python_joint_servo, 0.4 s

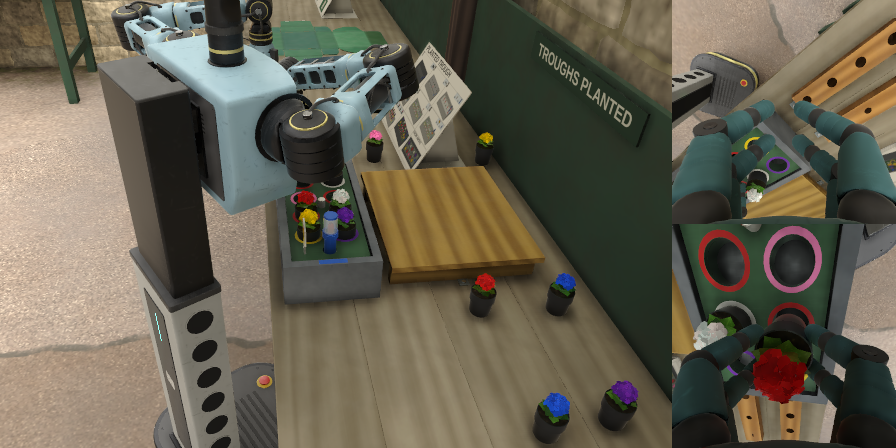R joints 99 -17 -104 93 -88 79 137, 295 142 164, 13 -7 -99, -86 48 -15, 35, tips 19 -25 131, 19 26 131, -19 26 131, -19 -26 131. L joints 98 98 -89 129 -85 97 53, 334 378 250, 0 0 -100, 93 37 0, 16, tips 18 16 131, 19 -16 131, -19 -16 131, -19 16 131. Torso joints 744. Base. Camera -383 -895 862, 49 64 -59, 80 -59 2
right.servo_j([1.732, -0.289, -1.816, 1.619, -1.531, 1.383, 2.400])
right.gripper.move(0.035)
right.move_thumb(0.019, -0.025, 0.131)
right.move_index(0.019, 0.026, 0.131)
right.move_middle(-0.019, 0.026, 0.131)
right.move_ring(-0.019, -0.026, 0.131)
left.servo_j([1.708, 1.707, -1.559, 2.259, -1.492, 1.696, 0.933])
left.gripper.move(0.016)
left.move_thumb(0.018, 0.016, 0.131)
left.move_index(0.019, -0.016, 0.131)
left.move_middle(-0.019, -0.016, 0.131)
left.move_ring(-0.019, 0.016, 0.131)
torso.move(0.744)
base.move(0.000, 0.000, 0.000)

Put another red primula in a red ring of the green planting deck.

right.servo_j([1.711, -0.272, -1.827, 1.625, -1.540, 1.355, 2.392])
right.gripper.move(0.020)
right.move_thumb(0.019, -0.017, 0.128)
right.move_index(0.019, 0.013, 0.128)
right.move_middle(-0.019, 0.014, 0.127)
right.move_ring(-0.019, -0.013, 0.128)
left.servo_j([1.708, 1.706, -1.559, 2.259, -1.492, 1.695, 0.933])
left.move_index(0.019, -0.016, 0.132)
left.move_ring(-0.019, 0.017, 0.131)
